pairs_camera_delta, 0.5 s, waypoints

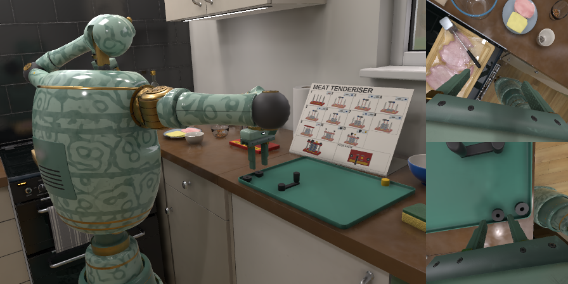R 150 70 1179, 6 96 28, -80 21 -57, 44. L -424 -236 1530, 25 84 48, 78 12 -61, 110. Base. Camera 446, -6 -96 -27

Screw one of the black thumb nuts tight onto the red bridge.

R: position x=+1 y=+15 z=-1 rotation rx=-0.3 ry=+0.0 rz=+0.1 | L: position x=+0 y=+0 z=+1 | base forward=+0 left=+0 turn_left=+0.0
